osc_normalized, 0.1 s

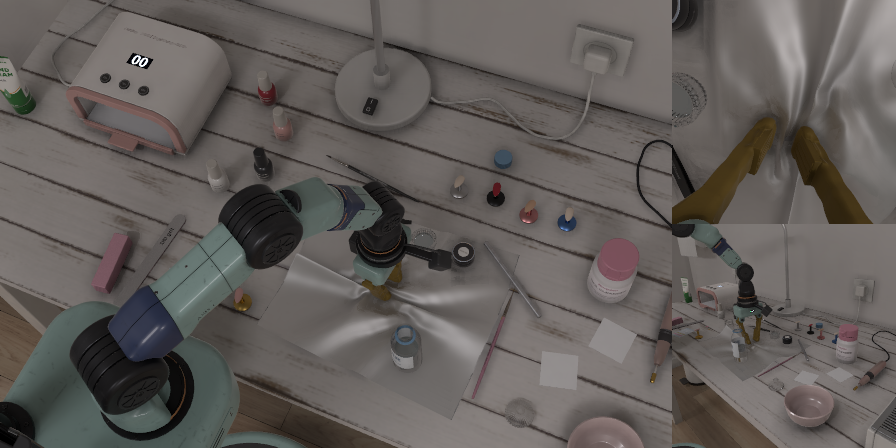R 374 -173 769, 0 0 -100, -99 13 0, 17. Camera -107 -444 1995, 39 27 -88, 41 -91 -10

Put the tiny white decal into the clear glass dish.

[-0.006, 0.003, 0.024, 0.000, 0.000, 0.000, 0.66]
